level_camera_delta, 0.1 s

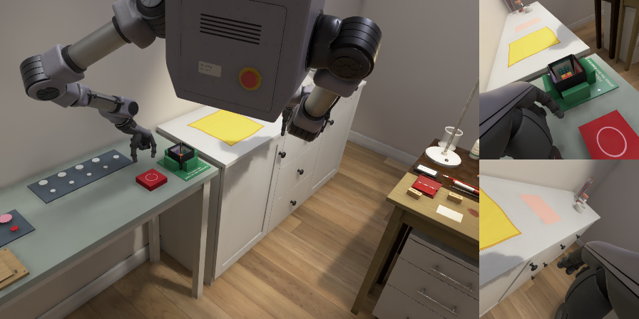R 270 747 1396, 0 100 0, 36 0 93, 96, tips 15 -12 123, 26 105 124, 5 106 125, -16 106 122, -40 102 103. L -276 801 1175, 9 96 -27, -57 -18 -80, 41, tips 15 -8 125, 24 -85 126, 5 -44 75, -11 -40 66, -27 -38 59. Base. Camera 872, 5 55 83, 100 -10 0

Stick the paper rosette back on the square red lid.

L491502526508493526496t500497500i500504500m500500499r500500500l500500500 B500500500
